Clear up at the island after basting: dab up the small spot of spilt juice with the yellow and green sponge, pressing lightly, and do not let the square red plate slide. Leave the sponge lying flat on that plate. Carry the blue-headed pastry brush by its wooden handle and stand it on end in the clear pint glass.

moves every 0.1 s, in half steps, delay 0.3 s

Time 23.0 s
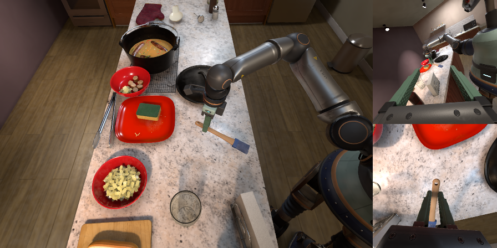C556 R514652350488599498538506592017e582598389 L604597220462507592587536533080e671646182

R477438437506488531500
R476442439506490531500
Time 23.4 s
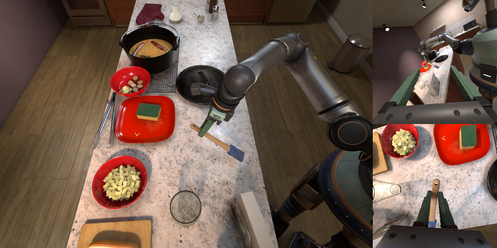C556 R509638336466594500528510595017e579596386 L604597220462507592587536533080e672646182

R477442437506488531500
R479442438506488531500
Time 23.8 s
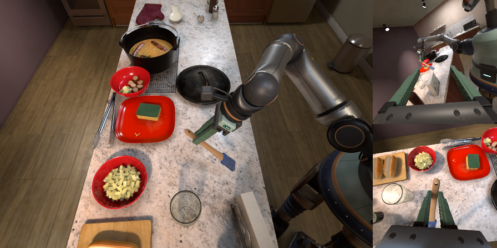C556 R504625322445584501518511598017e573593381 L604597220462507592587536533080e672646182

R477444437504488530500
R479444438506488531500
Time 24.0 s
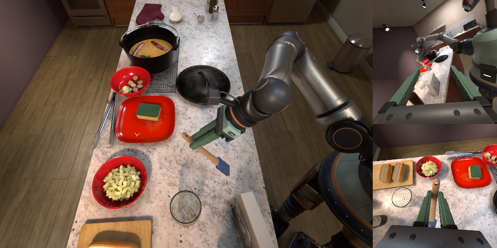C556 R501619315436577500512510599017e571589377 L604597220462507592587536533080e672646182

R481444436506488531500
R480448434505488533500
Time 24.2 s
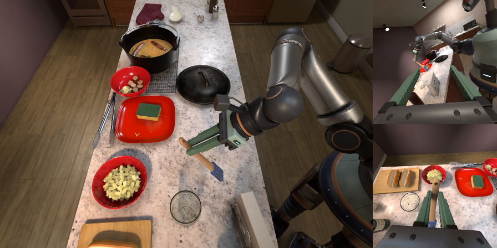C556 R499613308427569499507509599017e571583373 L604597220462507592587536533080e672646182

R481456436506488531500
R483466443504490528500
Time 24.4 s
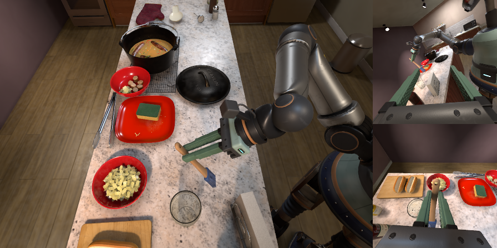C556 R496607301420560497502507600017e571579369 L604597220462507592587536533080e672646182

R485476452503492524500
R491488466504494516500
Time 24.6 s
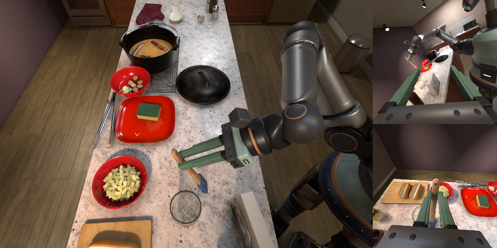C556 R494601293414550494496505600017e571574364 L604597220462507592587536533080e672646182

R496496478502494509500e491504489
R499498489e490510499
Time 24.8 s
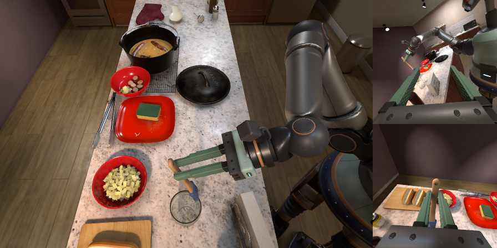C556 R492596286408538491492502600017e570571358 L604597220462507592587536533080e672646182

R498500499499500502500
hold
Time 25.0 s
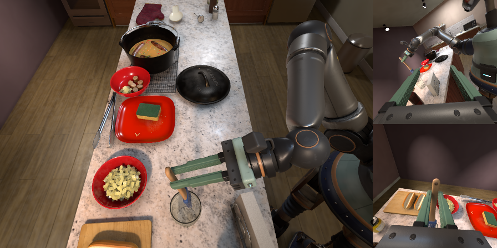C556 R491595283407535490490500599017e570570357 L604597220462507592587536533080e672646182

hold
R498510499
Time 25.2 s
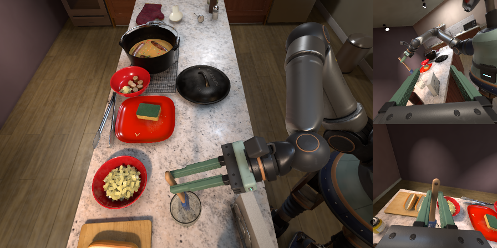C556 R491595281406533489488500599017e569571356 L604597220462507592587536533080e672646182

R497524497
R493546496
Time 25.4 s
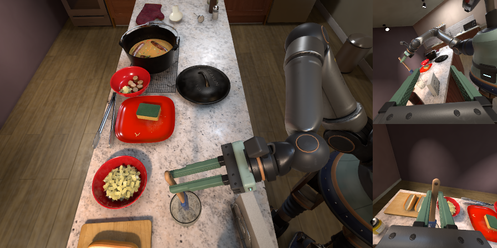C556 R490595281406532489488500599017e569571356 L604597220462507592587536533080e672646182

R493564496
R495576496
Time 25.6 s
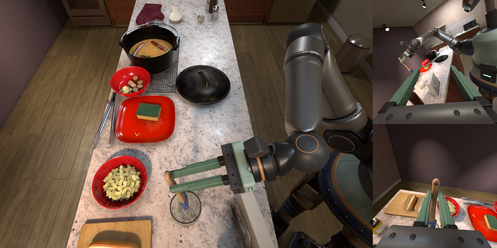C556 R490596281406532489489500599017e569572356 L604597220462507592587536533080e672646182

R498584499
R498588499
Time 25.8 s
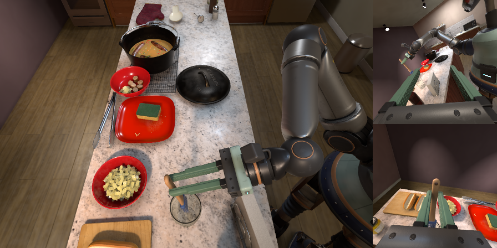C556 R490601281406532489489500599017e567573356 L604597220462507592587536533080e671646182

R499586498
R501576498
